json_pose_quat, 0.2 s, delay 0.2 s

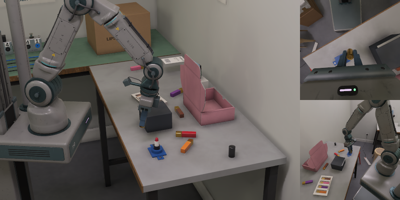R 424 27 105, -21 1 -98, 0 100 1, 20. Base. Camera 690 -1487 941, -14 89 -44, 99 14 -4
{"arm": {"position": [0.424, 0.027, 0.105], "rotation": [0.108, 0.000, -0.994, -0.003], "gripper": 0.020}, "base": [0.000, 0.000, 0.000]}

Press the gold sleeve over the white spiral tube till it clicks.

{"arm": {"position": [0.486, -0.017, 0.104], "rotation": [0.136, 0.000, -0.991, 0.000], "gripper": 0.012}}
